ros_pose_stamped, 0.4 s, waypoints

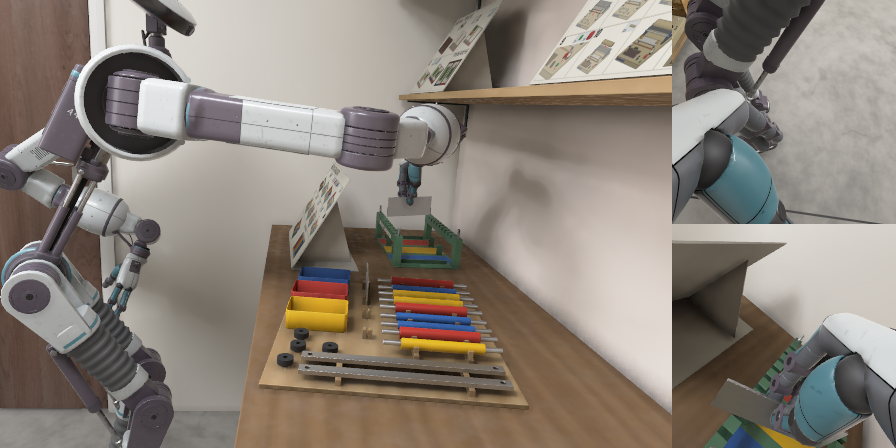R 826 -99 1022, 0 11 -99, 11 99 11, 0, tips 21 48 153, 36 64 154, 8 67 154. L -4 355 619, -53 33 -78, -1 92 40, 119, tips 21 14 152, 30 -130 154, 6 -130 154. Base. Camera -14 -1360 1280, 42 88 -23, 91 -42 6
right_pose: {position: {x: 0.8256, y: -0.0990, z: 1.0223}, orientation: {x: -0.055, y: -0.997, z: -0.057, w: 0.001}}
right_gripper: {position: 0.0000}
right_thumb: {thumb_x: 0.0208, thumb_y: 0.0484, thumb_z: 0.1530}
right_index: {index_x: 0.0356, index_y: 0.0638, index_z: 0.1544}
right_middle: {middle_x: 0.0077, middle_y: 0.0672, middle_z: 0.1540}
left_pose: {position: {x: -0.0037, y: 0.3547, z: 0.6194}, orientation: {x: 0.061, y: -0.942, z: -0.193, w: 0.268}}
left_gripper: {position: 0.1190}
left_thumb: {thumb_x: 0.0214, thumb_y: 0.0135, thumb_z: 0.1519}
left_index: {index_x: 0.0299, index_y: -0.1296, index_z: 0.1536}
left_middle: {middle_x: 0.0058, middle_y: -0.1301, middle_z: 0.1545}
base: {forward: 0.0000, left: 0.0000, turn_left: 0.000}

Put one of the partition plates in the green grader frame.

right_pose: {position: {x: 0.8948, y: -0.0581, z: 0.9904}, orientation: {x: -0.164, y: -0.985, z: -0.058, w: -0.015}}
right_thumb: {thumb_x: 0.0253, thumb_y: 0.0772, thumb_z: 0.1402}
right_index: {index_x: 0.0300, index_y: 0.0485, index_z: 0.1476}
right_middle: {middle_x: 0.0076, middle_y: 0.0546, middle_z: 0.1471}
left_pose: {position: {x: -0.0039, y: 0.3548, z: 0.6192}, orientation: {x: 0.061, y: -0.942, z: -0.192, w: 0.268}}
base: {forward: 0.0000, left: -0.0001, turn_left: 0.000}
